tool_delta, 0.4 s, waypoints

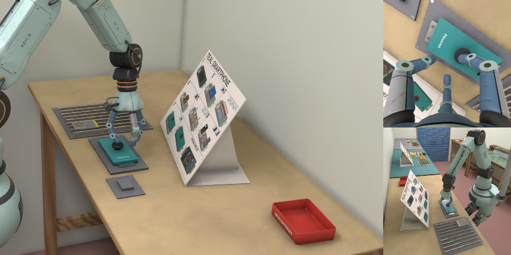R -128 849 1722, 8 98 -18, -40 20 89, 51, tips 0 -33 147, 29 17 147, -29 17 147. Base. Camera 907, 3 42 91, 100 -7 0

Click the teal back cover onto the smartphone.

R500503511500500500501i500500500m500500500
